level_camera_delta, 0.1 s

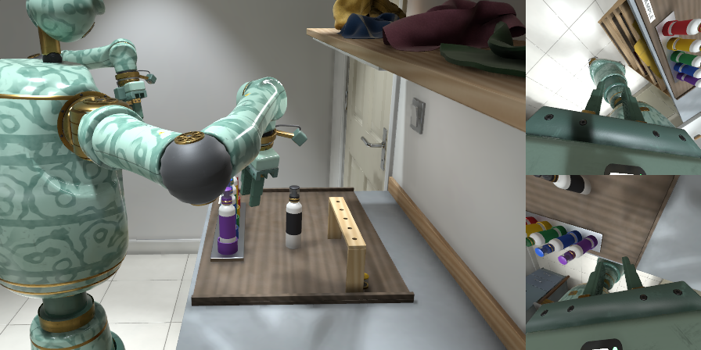R -27 356 919, -12 96 24, 44 26 -86, 32. L -373 320 1406, 17 97 -20, 61 -26 -75, 31. Base. Camera 570, 0 32 95, 100 0 0

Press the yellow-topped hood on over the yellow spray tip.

R500500501 L500500501500500500500 B497495567
